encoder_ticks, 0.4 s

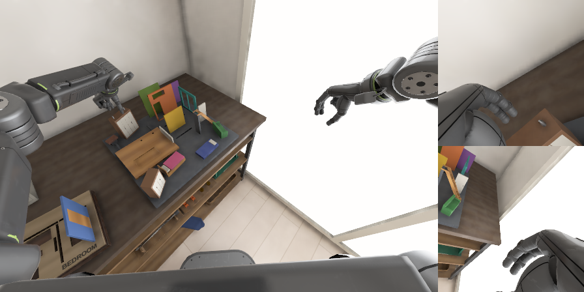R joints 134 85 -118 128 82 -69 35, 442 -310 293, 0 0 -100, 98 17 0, 29, tips 13 19 105, 20 60 105, 6 60 105, -8 34 56, -18 33 50. L joints 94 34 -112 52 67 -72 89, 678 390 157, 0 0 -100, -46 -89 1, 48, tips 12 -9 104, 20 -69 106, 5 -70 105, -8 -34 56, -18 -32 50. Torso joints 706. Base. Camera 128 -5 589, 61 -3 -79, -6 -100 0
3571,3011,706,3501,2981,1260,2448,29,13,19,105,20,60,105,6,60,105,-8,34,56,-18,33,50,3122,2438,769,2644,2815,1224,3060,48,12,-9,104,20,-69,106,5,-70,105,-8,-34,56,-18,-32,50,706,0,0,2048

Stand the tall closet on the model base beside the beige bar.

3572,3011,706,3501,2981,1259,2448,29,13,19,105,20,60,105,6,60,105,-8,34,56,-17,33,50,3094,2425,741,2629,2821,1263,3084,48,13,-9,104,19,-69,106,5,-69,105,-8,-34,56,-18,-32,49,706,0,0,2048
